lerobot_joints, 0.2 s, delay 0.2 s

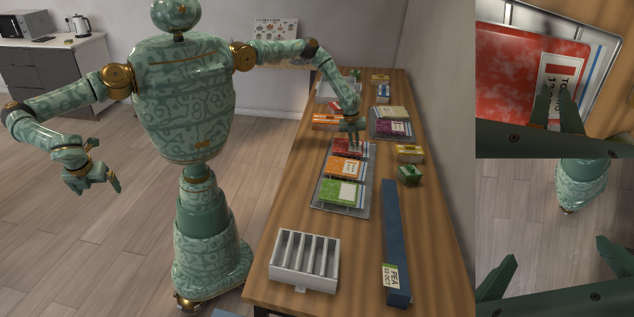R joints 51 83 -53 115 144 -124 100, 294 -397 1094, -31 14 -94, 42 91 0, 110. L joints 5 91 -50 77 106 -37 -50, 278 683 909, 17 15 -97, 71 66 23, 14. Torso joints 448. Base. Camera 1195 -333 1702, -76 35 -55, 45 89 -6
{"right_j1.pos": 51.3, "right_j2.pos": 82.8, "right_j3.pos": -52.6, "right_j4.pos": 114.8, "right_j5.pos": 144.1, "right_j6.pos": -124.1, "right_j7.pos": 100.0, "right_grip.pos": 100, "left_j1.pos": 4.7, "left_j2.pos": 91.1, "left_j3.pos": -49.6, "left_j4.pos": 77.1, "left_j5.pos": 105.7, "left_j6.pos": -37.1, "left_j7.pos": -50.2, "left_grip.pos": 13, "t1.pos": 447.8, "forward.pos": 0.0, "left.pos": 0.0, "turn_left.pos": 0.0}

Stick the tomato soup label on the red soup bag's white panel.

{"right_j1.pos": 51.2, "right_j2.pos": 82.9, "right_j3.pos": -52.6, "right_j4.pos": 114.8, "right_j5.pos": 144.0, "right_j6.pos": -124.0, "right_j7.pos": 99.8, "right_grip.pos": 100, "left_j1.pos": 4.6, "left_j2.pos": 92.8, "left_j3.pos": -49.8, "left_j4.pos": 78.5, "left_j5.pos": 106.4, "left_j6.pos": -36.9, "left_j7.pos": -49.9, "left_grip.pos": 13, "t1.pos": 447.8, "forward.pos": -0.1, "left.pos": -0.2, "turn_left.pos": 0.0}
